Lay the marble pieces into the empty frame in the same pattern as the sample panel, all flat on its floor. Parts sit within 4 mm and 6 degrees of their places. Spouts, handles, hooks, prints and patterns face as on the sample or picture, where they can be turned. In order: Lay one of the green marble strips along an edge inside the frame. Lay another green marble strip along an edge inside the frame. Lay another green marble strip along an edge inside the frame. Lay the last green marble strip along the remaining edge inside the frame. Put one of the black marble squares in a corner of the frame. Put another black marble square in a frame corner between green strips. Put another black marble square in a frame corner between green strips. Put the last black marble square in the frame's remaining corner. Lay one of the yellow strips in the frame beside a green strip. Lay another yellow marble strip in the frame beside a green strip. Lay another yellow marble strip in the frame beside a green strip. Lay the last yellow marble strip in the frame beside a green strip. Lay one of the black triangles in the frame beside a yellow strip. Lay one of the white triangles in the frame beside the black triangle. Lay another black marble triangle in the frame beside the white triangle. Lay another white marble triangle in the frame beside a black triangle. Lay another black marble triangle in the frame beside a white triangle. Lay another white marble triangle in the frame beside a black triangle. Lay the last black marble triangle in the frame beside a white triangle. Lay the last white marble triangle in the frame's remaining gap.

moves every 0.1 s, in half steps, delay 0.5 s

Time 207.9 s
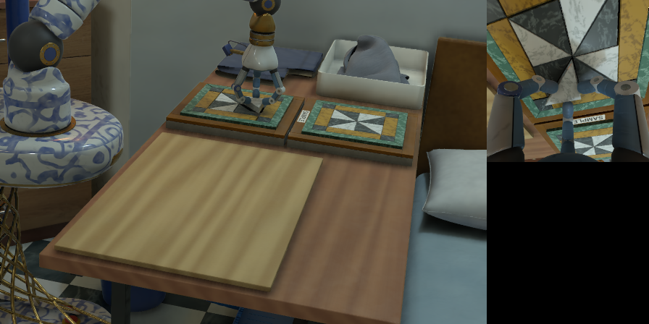C524 R522669720500600500585500552033t500475633i521512632m479512632e450571703

R501502499500498506500
R501506499502498510500
R500512500502498507500
R500512500
R499512501
R499510501
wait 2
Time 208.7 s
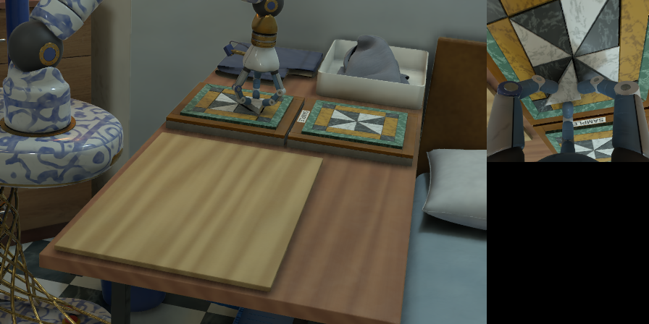C524 R522670719496600501585503553033t500475633i521512632m479512632e453573702

hold
hold
hold
R500500500t500502499i497498499m503499499
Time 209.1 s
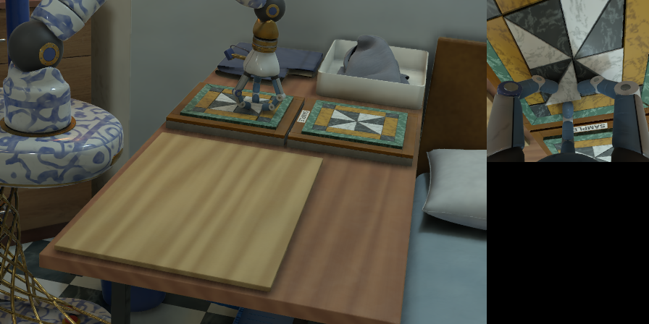C524 R522673720495600501584504554033t500475633i521512632m479512632e453574703

R500502500t500499500i499500500m501500500
Ri501501500m499500500
Rt500498500i502501500m498501500
Rt500495500i506503500m494503500
Rt500494500m494503500
hold
Rt500498500i502501500
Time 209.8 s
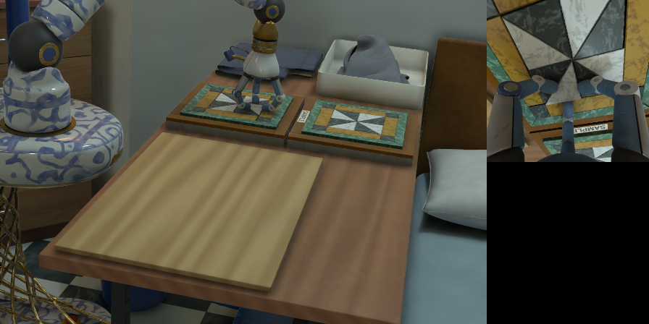C524 R522673720495600501584503554033t500475633i521512632m480512632e453574703

R500494500500500497500
R499488499500500492500t500499501i502501501m498501501e481488507
R493474502500500492500t500496505i507504507m494504507
R486460506t500489513i511507514m489507514
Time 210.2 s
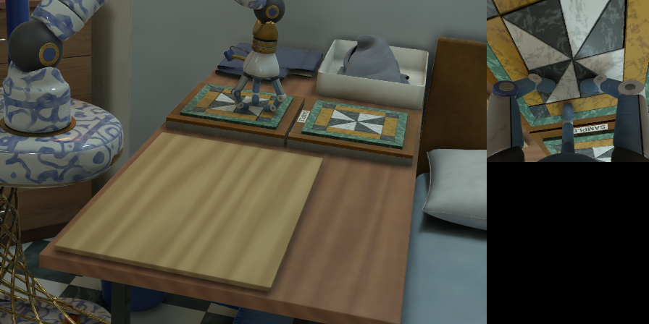C524 R522673720496600501584503554045t500469633i526515632m474515632e453574703

R474448517t500484512i514508512m487508512
R459440525t500484508i513508507m487508507
R445434531
R437434537
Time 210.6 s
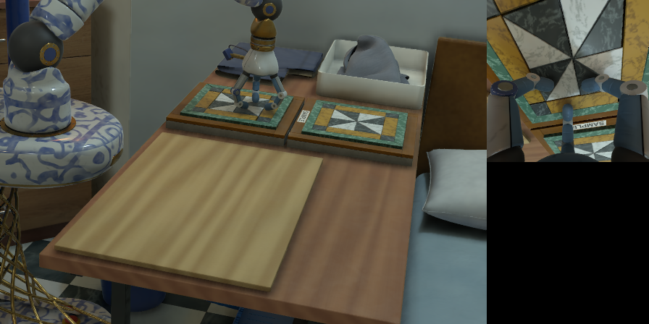C524 R522671720499600500584500554048t500468633i527516633m472516633e451573703

R433436542499500501500i502501500m498501500
R431436540t500498500
R438440536t500499500
R446446533e459478492
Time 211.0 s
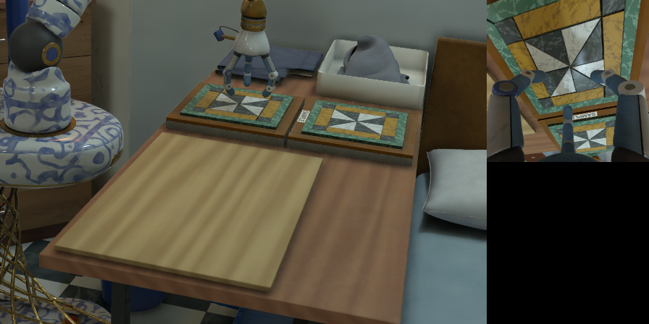C524 R513657725501600501585499553085t500450647i544526646m456526646e441564702

R462460525
R474476517
R486488506
hold
